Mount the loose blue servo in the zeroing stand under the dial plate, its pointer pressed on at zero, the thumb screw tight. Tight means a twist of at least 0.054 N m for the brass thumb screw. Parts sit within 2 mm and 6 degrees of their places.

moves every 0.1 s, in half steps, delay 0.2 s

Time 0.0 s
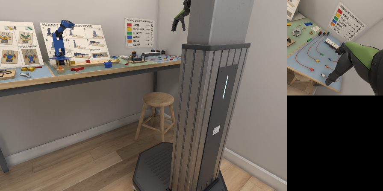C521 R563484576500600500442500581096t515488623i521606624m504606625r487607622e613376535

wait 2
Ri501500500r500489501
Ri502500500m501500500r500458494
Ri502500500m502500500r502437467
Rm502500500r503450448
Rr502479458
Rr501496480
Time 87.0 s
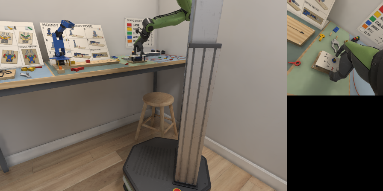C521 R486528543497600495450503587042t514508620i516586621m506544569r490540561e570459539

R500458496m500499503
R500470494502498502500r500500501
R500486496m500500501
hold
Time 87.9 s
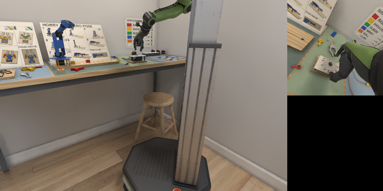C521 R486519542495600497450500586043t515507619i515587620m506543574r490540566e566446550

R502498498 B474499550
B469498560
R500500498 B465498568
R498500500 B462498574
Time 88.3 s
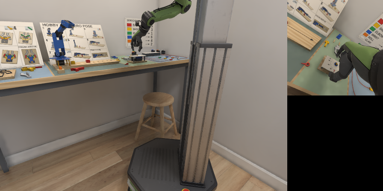C521 R483519535495600497440500580043t515507619i515587620m506543574r490540566e562446551

B461497575
B462497575
B464498569
B469498559
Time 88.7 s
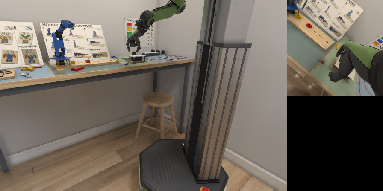C521 R478519520496600496424499565043t515507619i515587620m506543574r490540566e554447552

B475499550
B482499537
B489500521
R500500500
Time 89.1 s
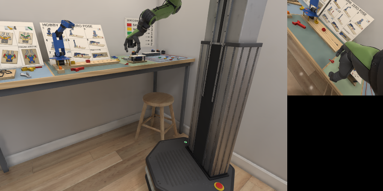C521 R478519508496600495415499552043t515507619i515587620m506543574r490540566e546447552

hold
hold
R500500500
R502500501
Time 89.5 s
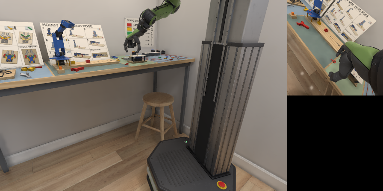C521 R478519507497600495414500550043t515507619i515587620m506543574r490540566e544446553

hold
hold
hold
R490506512502504501500t501504494i501493489
R479512527506510501500t502512487i502488488
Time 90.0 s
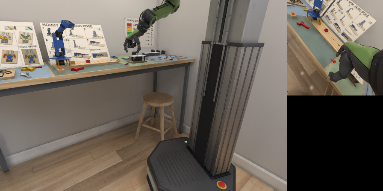C521 R478519507497600495414500550043t515507619i515587620m506543574r490540566e544446553

R466520543510516504500i501489490
R459524550510518504500t501509493i501490497
R462522549510518504500t501507498i501494499
R469516537508514503500t500503500i500496500
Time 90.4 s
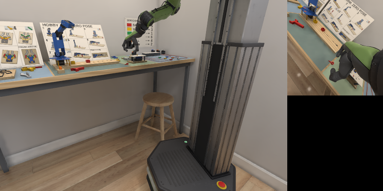C521 R474521512495600499417497555027t516518609i516575608m506543574r490540566e545450551

R483506520504508500500t500501500i500498500
R493500507t500500499
Rt500502500
Rt500503499i501496499m500500499r500500499
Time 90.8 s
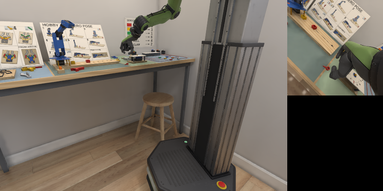C521 R468525519495600504423493563018t517523607i517569608m506543574r490540566e545456548

Rt500502500i500499500m500501500r500500501
Ri500501500m500501500
Rm500500501r500500501
R500498500
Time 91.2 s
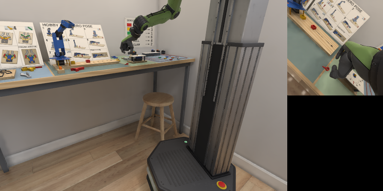C521 R468525520494600505423493563015t517525606i518566607m506543574r490540565e544456548

hold
R500500500500500500500
hold
hold
